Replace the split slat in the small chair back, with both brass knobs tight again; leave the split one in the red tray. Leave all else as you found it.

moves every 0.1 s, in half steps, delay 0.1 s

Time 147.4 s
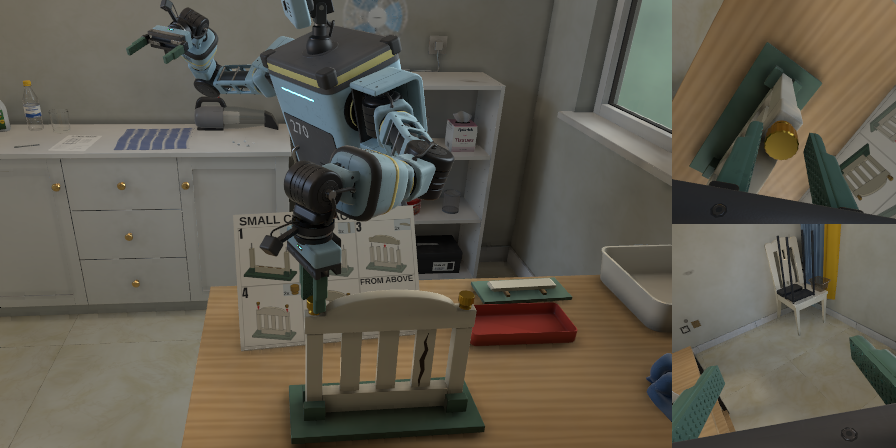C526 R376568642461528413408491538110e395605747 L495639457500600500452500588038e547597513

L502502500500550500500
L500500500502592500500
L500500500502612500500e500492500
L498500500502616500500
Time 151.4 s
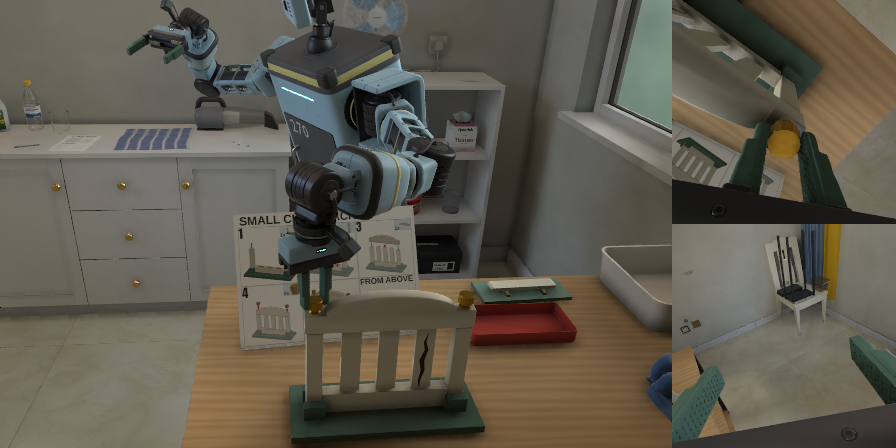C526 R376568642461528413408491538110e396605747 L496639457500600500418500443026e548595513

L500500500498388500500
L500500500498386500500
L500500500498386498500
L500500500498384498500
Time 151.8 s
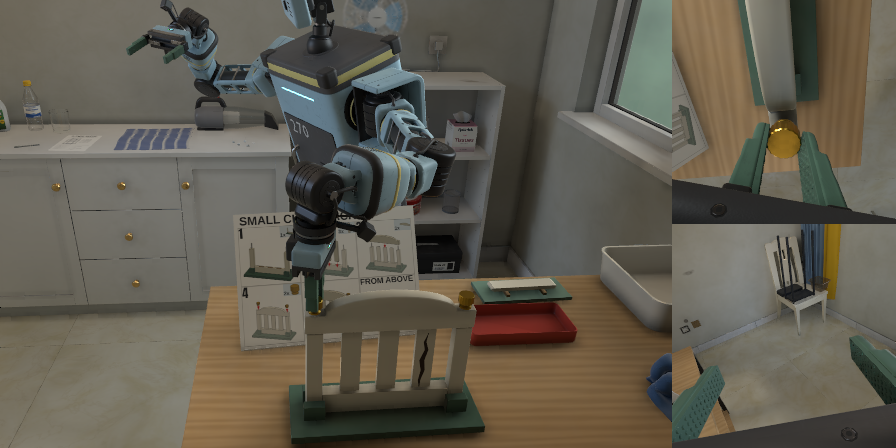C526 R376568642461528413408491538110e396605747 L496639457500600500490500401026e548595513

L500500500498382498500e502498502
L500500500498380498500
L500500500498382498500
L500500500498382498500
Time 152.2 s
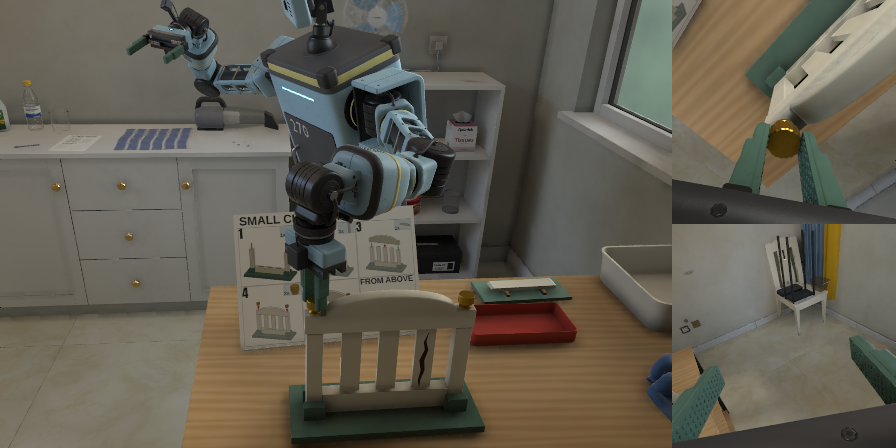C526 R376568642461528413408491538110e396605747 L496639457500600501570501429026e548595513

L500500500498382498500
L500500500498380498500e500496498
L500500500497380497500
L500500500500382498500
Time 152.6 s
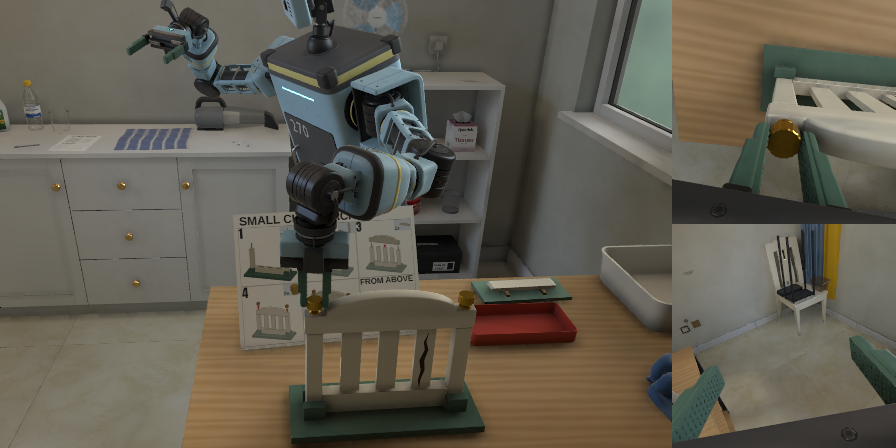C526 R376568642461528413408491538110e396605747 L496639457499600500599501510026e548596513

L500500500500382498500
L500500500500382498500
L500500500500380498500
L500500500500380500500e500496500
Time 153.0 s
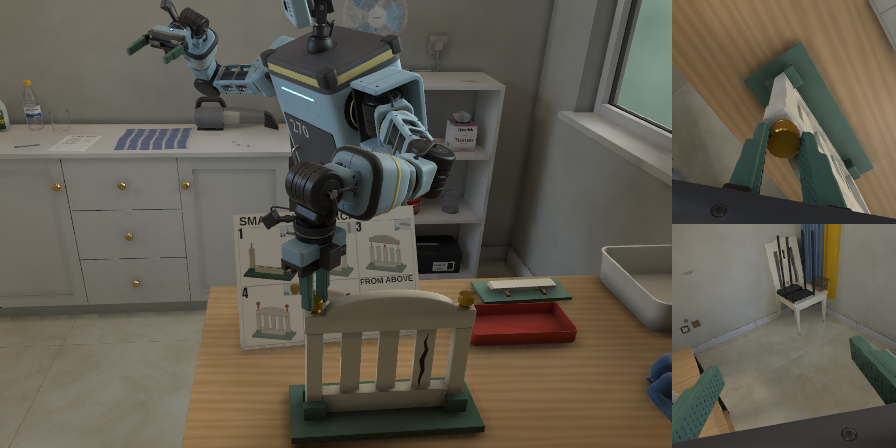C526 R376568642461528413408491538110e396605747 L496639457500600500555500583026e548596513

L500500500498380500500
L500500500498382498500
L500500500498414498500
L500500500498460498500
